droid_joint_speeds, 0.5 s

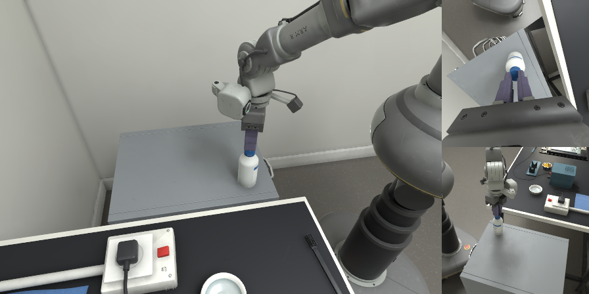R joints -78 68 -56 109 -103 -52 133, 398 274 88, 0 0 -100, -45 89 0, 14. Torso joints 212. Camera 161 749 542, 42 -61 -67, -82 -57 1

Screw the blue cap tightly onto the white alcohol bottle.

[0.01, 0.03, 0.02, -0.02, 0.03, 0.01, 0.07, 0.85, 0.000]
